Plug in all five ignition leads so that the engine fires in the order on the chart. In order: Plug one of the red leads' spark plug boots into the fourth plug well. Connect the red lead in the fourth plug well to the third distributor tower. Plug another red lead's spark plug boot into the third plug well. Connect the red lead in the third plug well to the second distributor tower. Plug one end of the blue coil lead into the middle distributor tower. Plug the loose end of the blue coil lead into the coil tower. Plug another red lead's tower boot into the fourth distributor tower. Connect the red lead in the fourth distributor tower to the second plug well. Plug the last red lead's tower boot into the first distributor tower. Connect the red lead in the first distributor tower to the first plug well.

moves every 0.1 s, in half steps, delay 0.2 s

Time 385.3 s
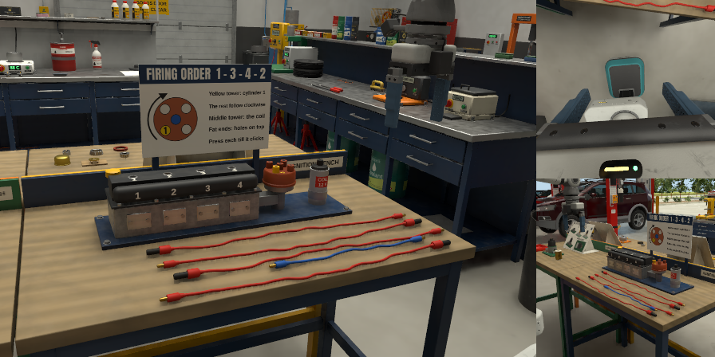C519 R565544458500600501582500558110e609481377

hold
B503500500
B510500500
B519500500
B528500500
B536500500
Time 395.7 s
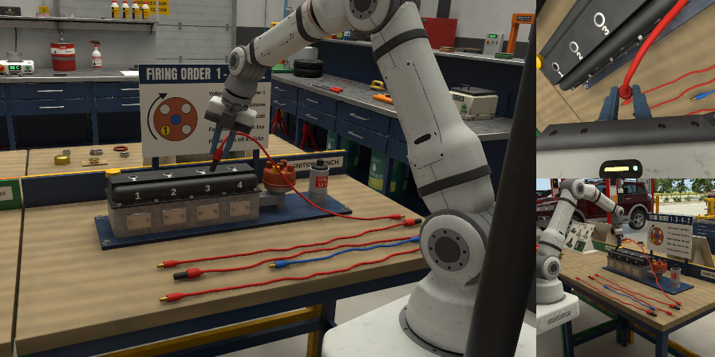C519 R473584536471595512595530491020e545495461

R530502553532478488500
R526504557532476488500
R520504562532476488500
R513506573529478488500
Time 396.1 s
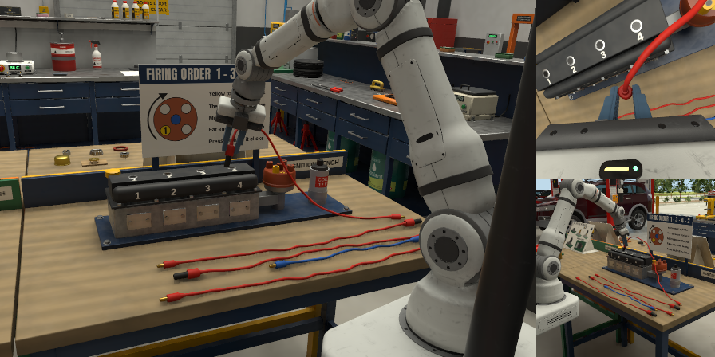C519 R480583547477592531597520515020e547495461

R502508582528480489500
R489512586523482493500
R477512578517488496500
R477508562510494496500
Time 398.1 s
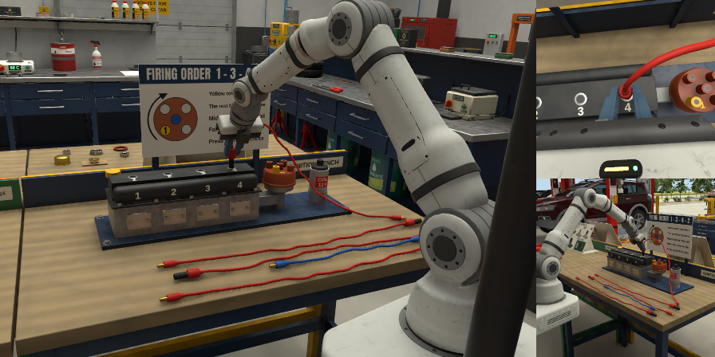C519 R479593576478582553592498540019e539507476

hold
R500498500
hold
hold
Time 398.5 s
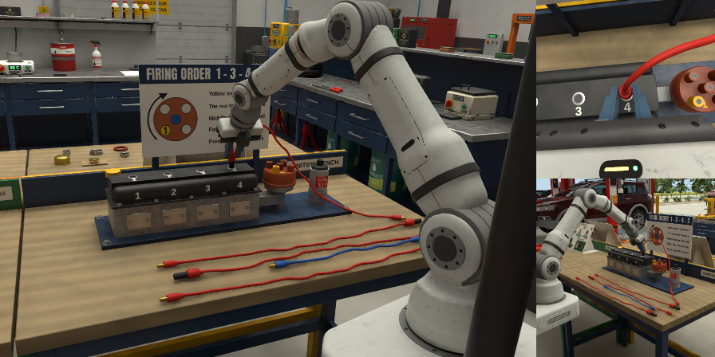C519 R479595576478582553592499540019e539507476

hold
R500498500
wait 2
R500508500
R500520500
R500530500
R500536503
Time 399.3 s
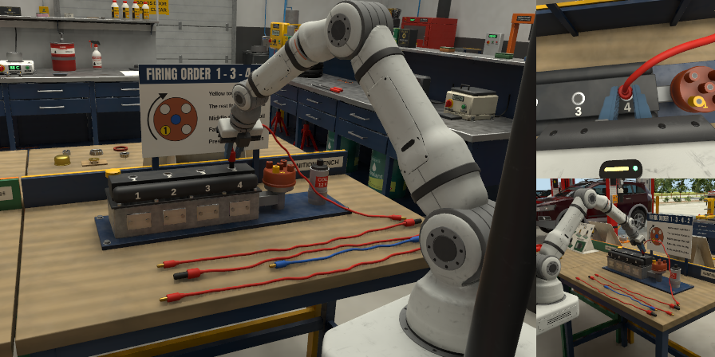C519 R479596576478582553592499540019e539507476

R501536502
R500542503
R500534503
hold
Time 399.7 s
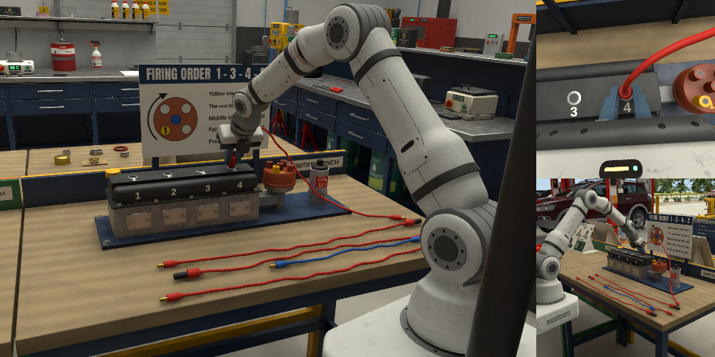C519 R479600576478582554592499540019e538509477

R500518503
R500510503
R500504503
R500498503
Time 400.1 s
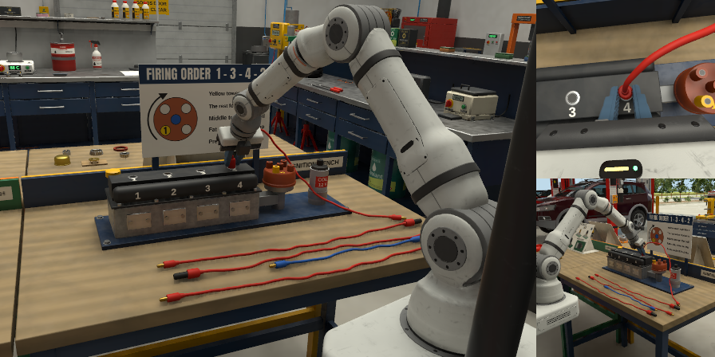C519 R479601576478581554592499540019e538509478

R501496502
hold
R500496500
hold
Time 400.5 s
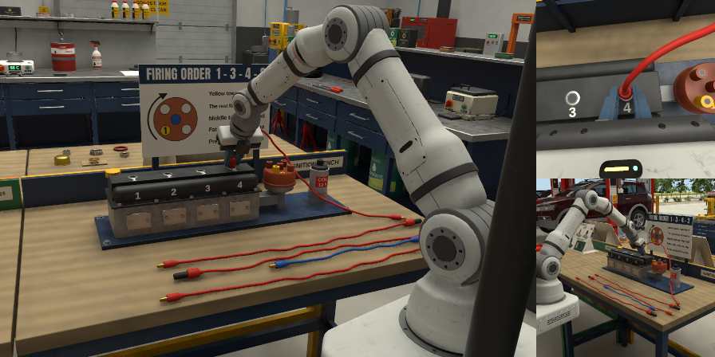C519 R479600576478582553592499540019e538509478

R500496500500500500514
R500496500500500500509
hold
hold
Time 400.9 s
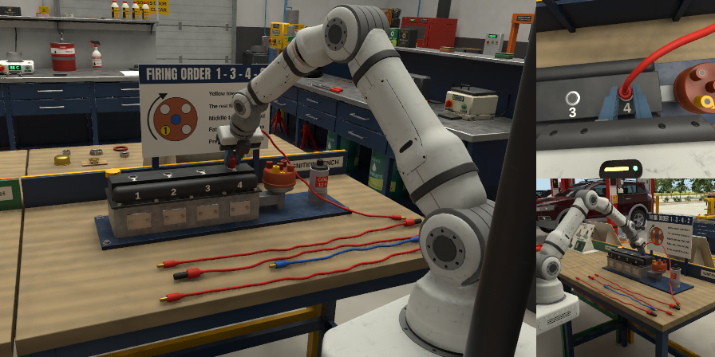C519 R479600576478582553592499540025e538509478

hold
hold
R503500497
R508496485
R517490467
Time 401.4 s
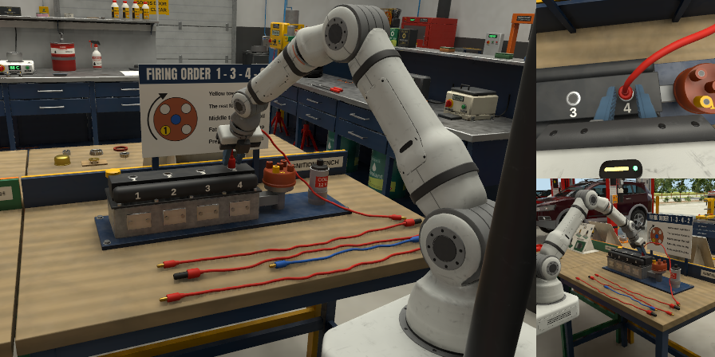C519 R479600576478582553592499540028e538509478

R527480442497498497500
R538476425496496493500
R554478419491492487500
R568484423486486478500
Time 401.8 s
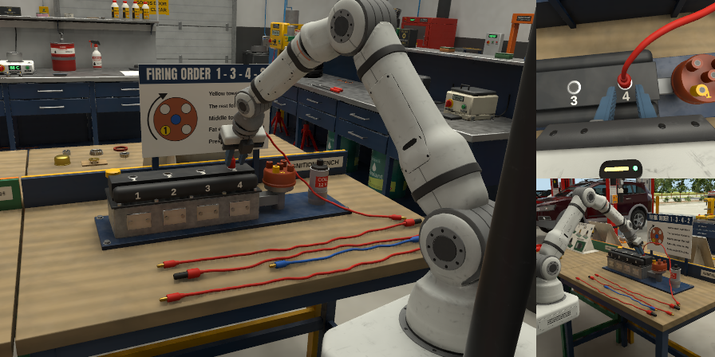C519 R482598570479583552592498540028e541504473

R585490445482482473500
R597496469481482472500
R605502486479482470500
R604504492481480469500
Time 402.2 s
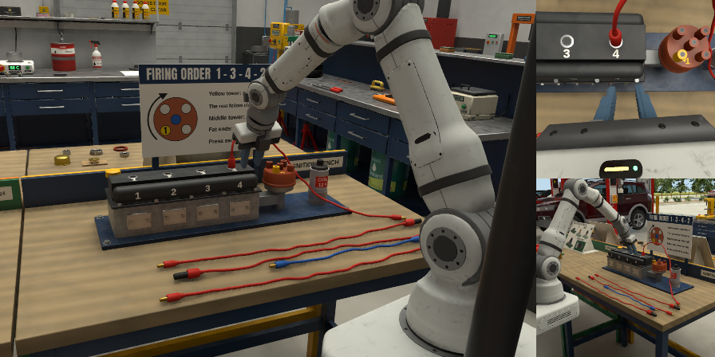C519 R494595555486589544587490548028e548495464

R604504495481480469500
R605502496481480469500
R607502498481480469500
R607502498482480470500
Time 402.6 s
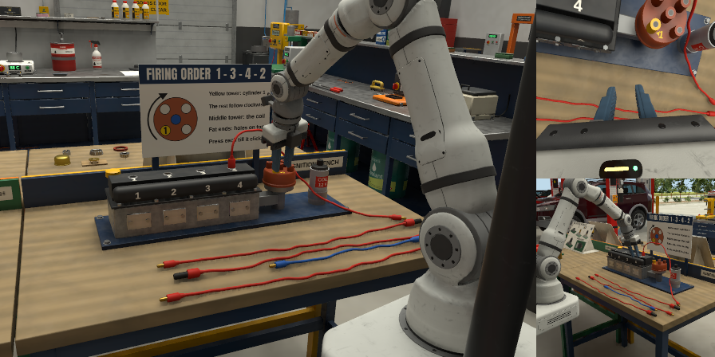C519 R513595552498595532578482560028e554493463

R607502498482482470500
R607502498481482469500
R603504500481482469500
R599506504481480469500
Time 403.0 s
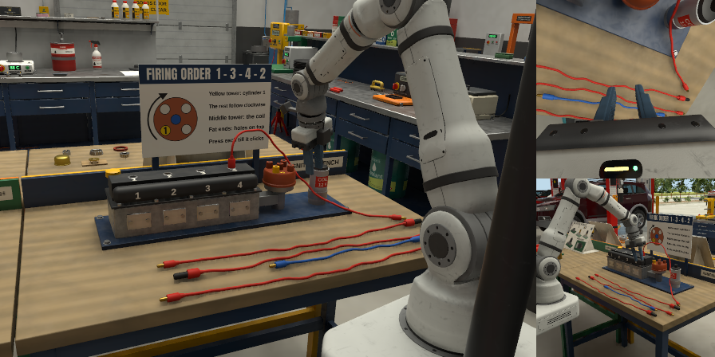C519 R537596550516597519563476574028e559493465

R594512511481480469500
R588518519481480469500
R579528530482482470500
R571534536482480470500
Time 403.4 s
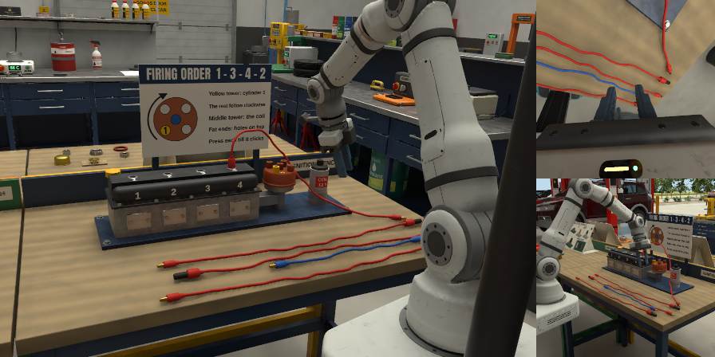C519 R557597550534594509547475585028e562495470

R562544544482480470500
R553548552484480469500
R545556559484480469500
R542558564482480470500
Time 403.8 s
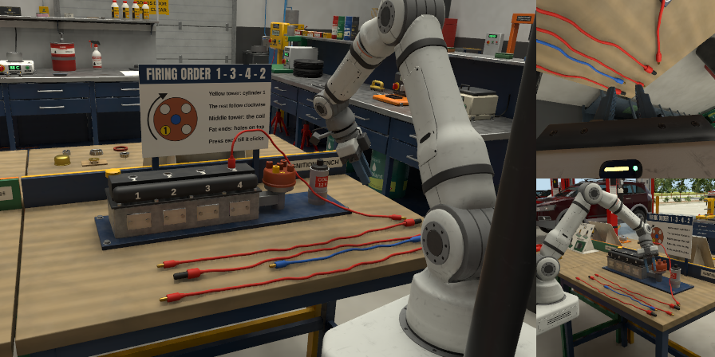C519 R572604557551586502530480593028e562502481

R541560565482480470500
R541560565484480469500
R538558562485482471500
R534552558485484473500
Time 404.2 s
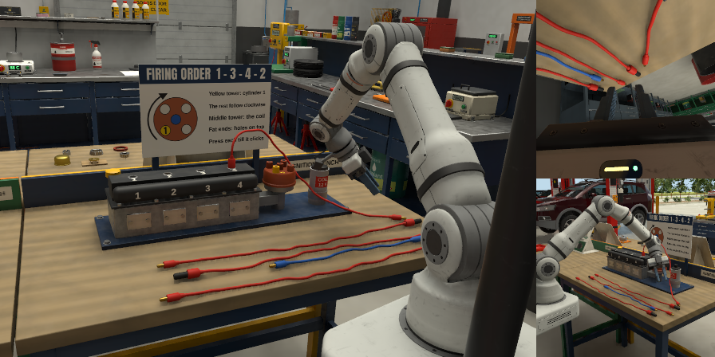C519 R582615569568573500513488598028e559518496

R526540546489486481500
R518528530494490487500
R509512513496494493500
hold
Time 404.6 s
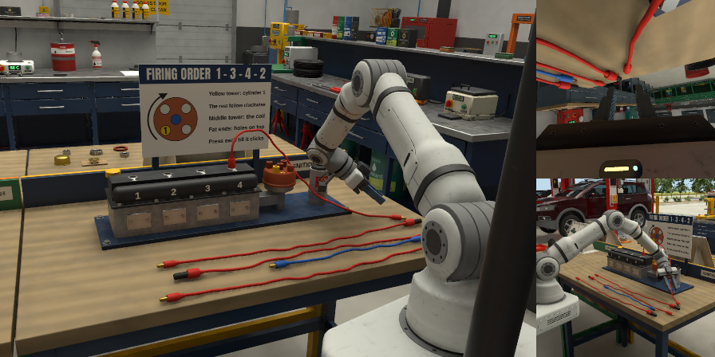C519 R588625580579561500502498600028e558535508

hold
hold
hold
R511506501502504499500
R526514499502508499500
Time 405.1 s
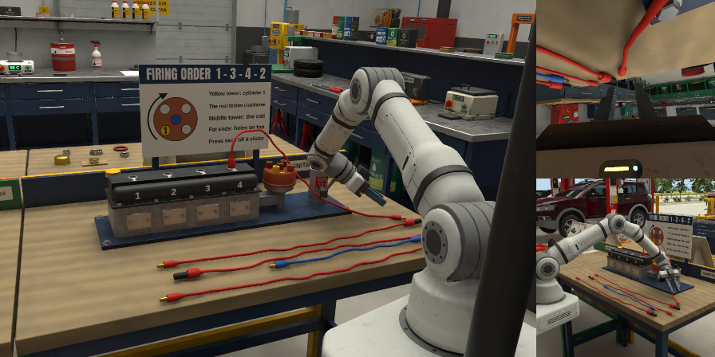C519 R590628582582558501498500600028e558538509

R541526496500510500500
R550534494501512502500
R546540495
R536542498500504500500
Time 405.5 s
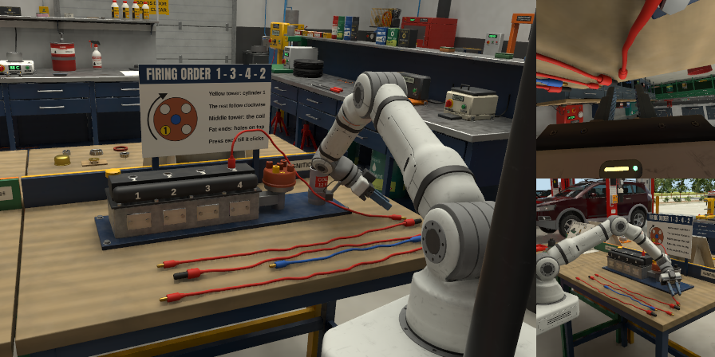C519 R596631582582557497504500600028e560541511

R520536499
R510524499
hold
R502506499
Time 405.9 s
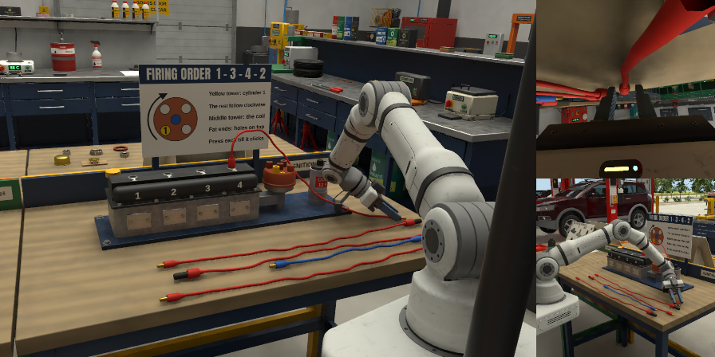C519 R602639581582558495507500600028e564546513

hold
hold
R502506499500500500472
hold
hold
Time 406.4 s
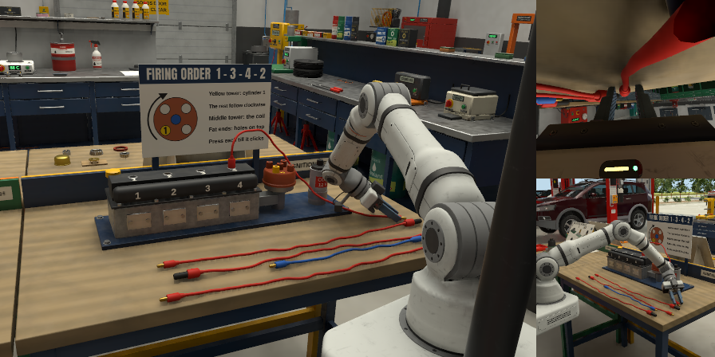C519 R602639581582557495507500600028e564546514

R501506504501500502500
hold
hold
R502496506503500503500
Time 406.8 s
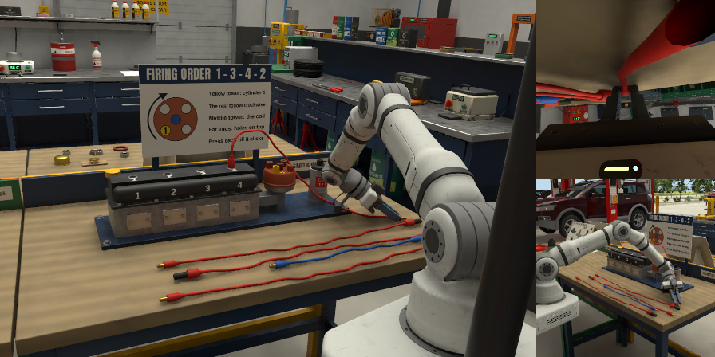C519 R602639580582557494508500600015e564547514

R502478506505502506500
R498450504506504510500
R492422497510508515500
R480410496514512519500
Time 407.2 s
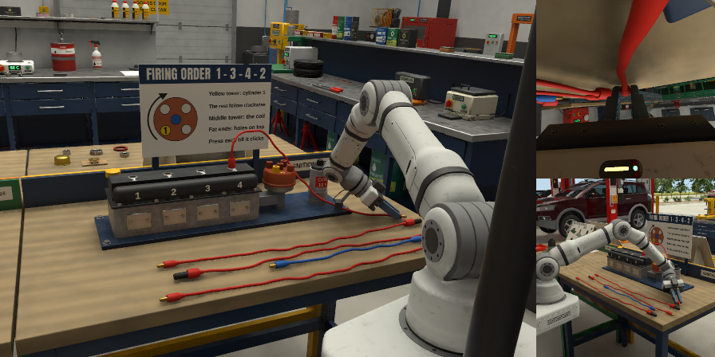C519 R602638581581558494508499600015e564545513

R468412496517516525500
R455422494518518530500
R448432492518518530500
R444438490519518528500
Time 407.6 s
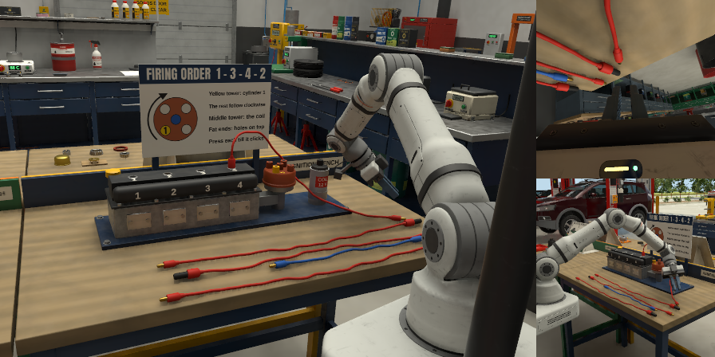C519 R597620581570571495518489598009e566531507

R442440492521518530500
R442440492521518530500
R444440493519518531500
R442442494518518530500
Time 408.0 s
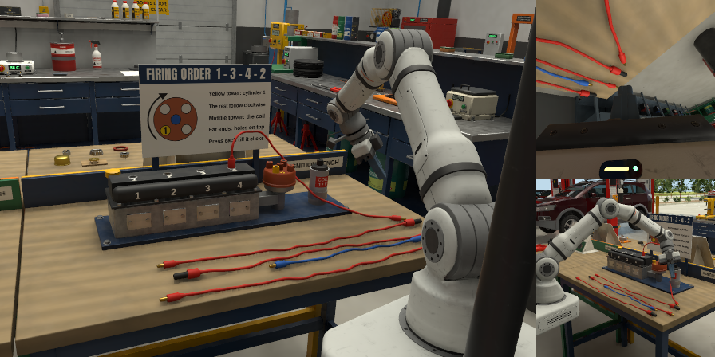C519 R586607579554584499533480592000e566519498

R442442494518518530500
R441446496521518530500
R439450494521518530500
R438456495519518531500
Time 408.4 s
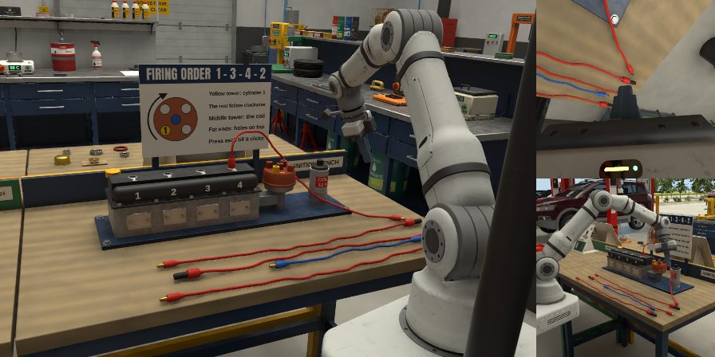C519 R576596578538592504547477585000e567509490

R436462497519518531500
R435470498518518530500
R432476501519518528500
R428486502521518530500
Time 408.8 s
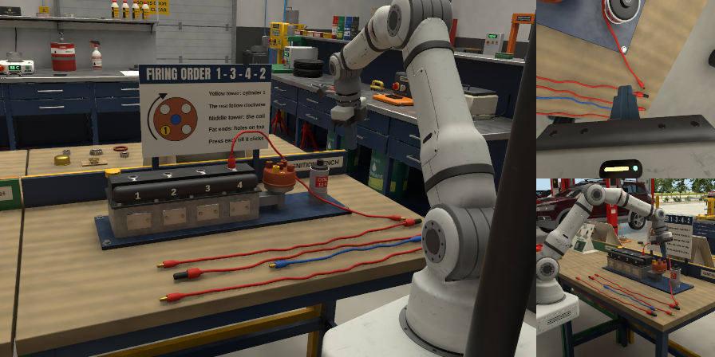C519 R561586578517597516564476573000e567502482

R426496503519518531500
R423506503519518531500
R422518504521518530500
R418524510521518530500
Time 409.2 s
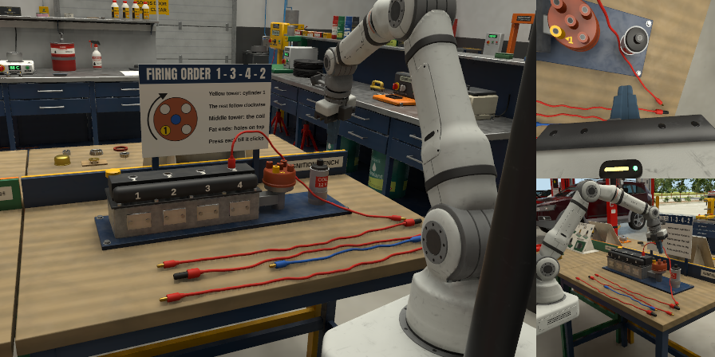C519 R546584579500596529577481561000e566498476

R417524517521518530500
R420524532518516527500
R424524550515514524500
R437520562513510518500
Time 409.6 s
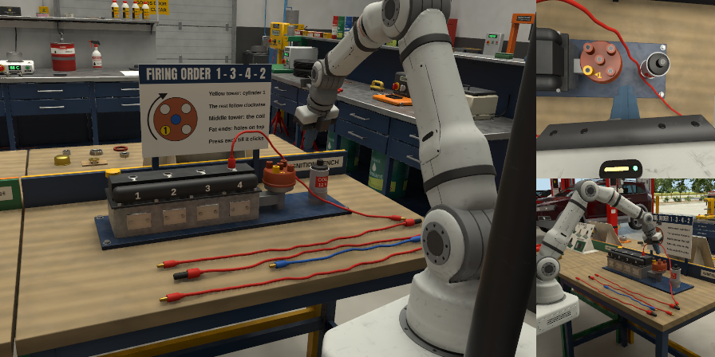C519 R530589582486589544587490548000e562498475

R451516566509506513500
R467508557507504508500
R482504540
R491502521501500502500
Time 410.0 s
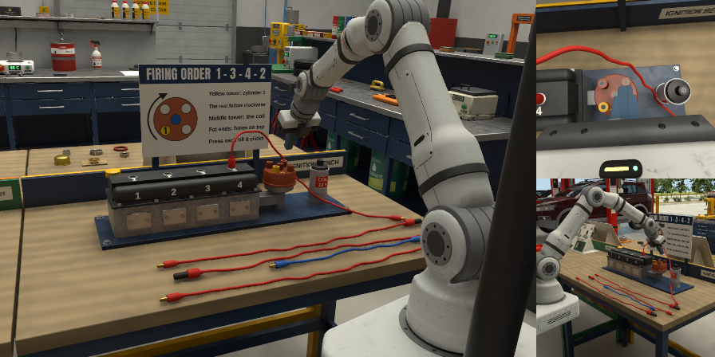C519 R518592594479583552591497541000e557505482

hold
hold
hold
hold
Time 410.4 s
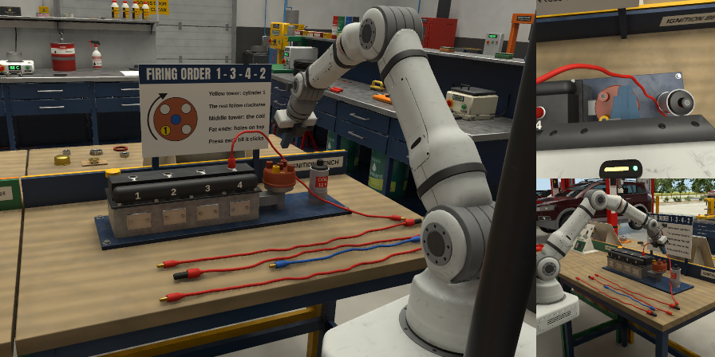C519 R516593598479583552591497541000e556509486

R506498489496498495528
R513496475494494490500
R521492460491490484500
R528492450486486478500
R537494445482482473500
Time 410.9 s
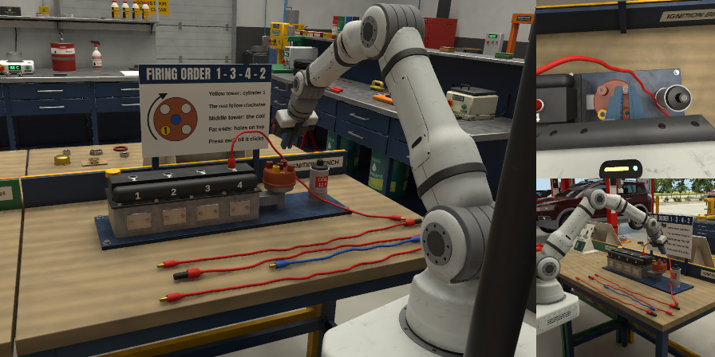C519 R518592595481585549590494544012e556508485

R539496448482482470500
R545498454482482470500
R547502462481482472500
R550506472481482472500
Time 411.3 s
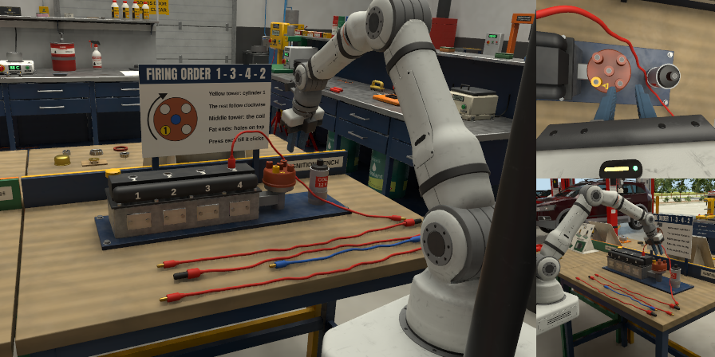C519 R525591584493592538582484555028e557504481

R554510480482482470500
R556512488482482470500
R558514497482482470500
R562520507482482470500
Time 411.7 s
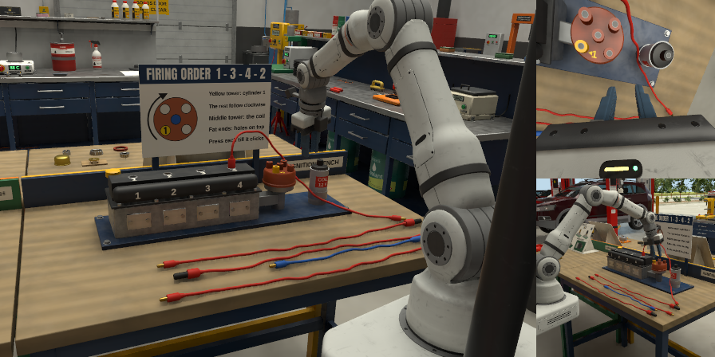C519 R534592579505596526572478566028e558504481

R564524513482482470500
R565526518481482472500
R567526519481482472500
R564530519482482470500
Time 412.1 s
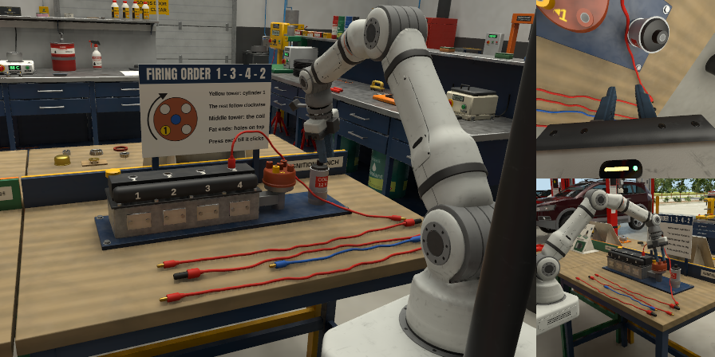C519 R548597580525596514556474579028e558508487

R563532514484482469500
R560536511482482470500
R560538509482482470500
R558540506484480472500
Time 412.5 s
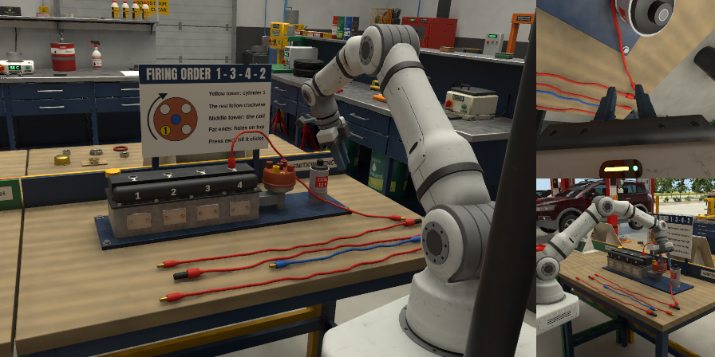C519 R561603583542590505540476589028e558516495

R555540503484480472500
R555542500482482470500
R554546498482482470500
R551550495482482470500
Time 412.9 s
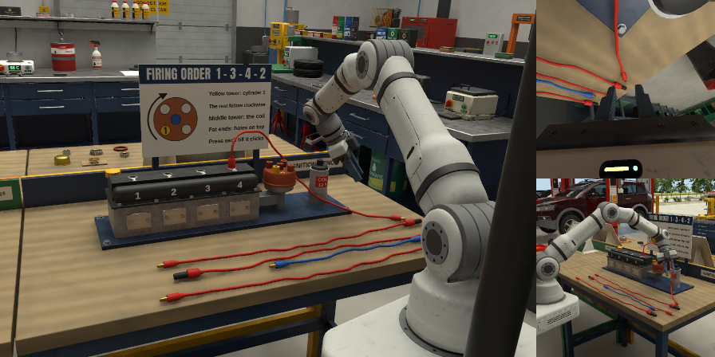C519 R571610584557582502525481595028e558524501

R549548492484482472500
R547548494484482472500
R543542495486484475500
R533532495489488481500
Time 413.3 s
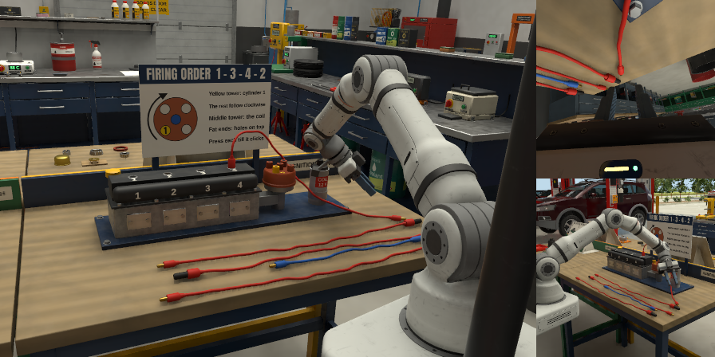C519 R583621582574568500508492599028e557532506

R521520497494492487500
R509512498496496493500
R502504499
hold
